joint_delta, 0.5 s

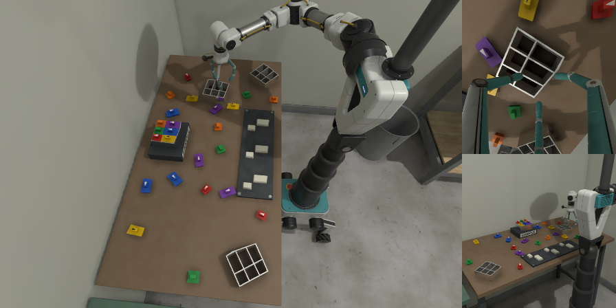R joints 55 65 -66 100 74 -85 134, 535 -434 929, 0 0 -100, -19 -98 0, 80, tips 0 -47 200, 40 23 200, -40 24 200. Torso joints 474. Base. Camera 446 615 1946, 2 -50 -86, -100 -4 0

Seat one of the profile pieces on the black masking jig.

R510482498497497488513499t500500500i500500500m500500500
